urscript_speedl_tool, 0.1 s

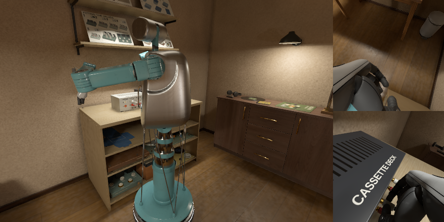R -167 372 1848, -28 94 19, 74 9 67, 2, tips 17 34 106, 19 55 108, 6 46 62. L -544 249 1048, -39 68 62, 0 -67 74, 13, tips 17 -27 106, 18 -67 108, 7 -44 74. Base. Camera 1276, 0 29 96, 100 -1 0

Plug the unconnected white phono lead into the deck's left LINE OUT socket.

speedl(in_tool([0.004, 0.000, 0.001, 0.00, 0.00, 0.00]), a=5) # right
rq_move(255) # right
set_thumb([0.000, 0.000, 0.000]) # right
set_index([0.000, 0.000, 0.000]) # right
set_middle([0.000, 0.000, 0.000]) # right
speedl(in_tool([0.000, 0.000, 0.000, 0.00, 0.00, 0.00]), a=5) # left
rq_move(220) # left
set_thumb([0.000, 0.000, 0.000]) # left
set_index([0.000, 0.000, 0.000]) # left
set_middle([0.000, 0.000, 0.000]) # left
set_base([0.000, 0.000, 0.00])
